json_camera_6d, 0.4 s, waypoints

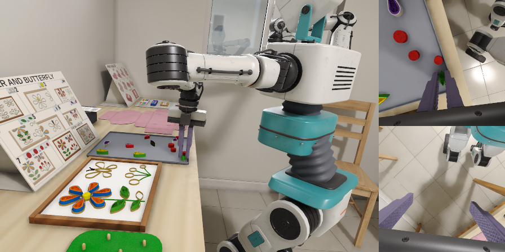R 376 -206 1159, -9 96 28, -75 12 -65, 128. L -19 102 876, -9 95 28, 98 13 -14, 14. Base. Camera 370, 9 -96 -28
{"right": {"position": [0.376, -0.206, 1.159], "rotation": [0.653, 0.270, -0.708, -0.752, 0.120, -0.648], "gripper": 0.128}, "left": {"position": [-0.019, 0.102, 0.876], "rotation": [0.169, -0.266, 0.949, 0.982, 0.131, -0.138], "gripper": 0.014}, "base": [0.000, 0.000, 0.000]}

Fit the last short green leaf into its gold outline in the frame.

{"right": {"position": [0.376, -0.207, 1.159], "rotation": [0.653, 0.270, -0.708, -0.752, 0.120, -0.648], "gripper": 0.128}, "left": {"position": [-0.019, 0.092, 0.872], "rotation": [0.170, -0.266, 0.949, 0.982, 0.132, -0.139], "gripper": 0.012}, "base": [0.000, 0.000, 0.000]}
